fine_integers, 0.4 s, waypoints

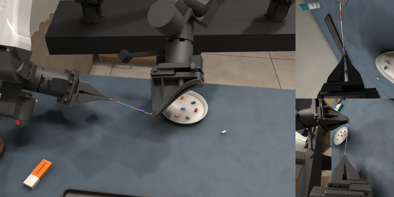R 443 -228 71, -15 86 -49, 64 -30 -71, 0. L 502 -121 89, 82 -10 -57, -50 35 -79, 5. Camera 913 -154 525, -72 3 -70, 3 100 1
44328,-22763,7140,-19355,-8054,-2655,0,50181,-12133,8949,-12489,19144,-7696,502

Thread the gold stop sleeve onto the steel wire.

44337,-22765,7140,-19360,-8042,-2649,0,49843,-12610,8825,-12473,19447,-7900,0
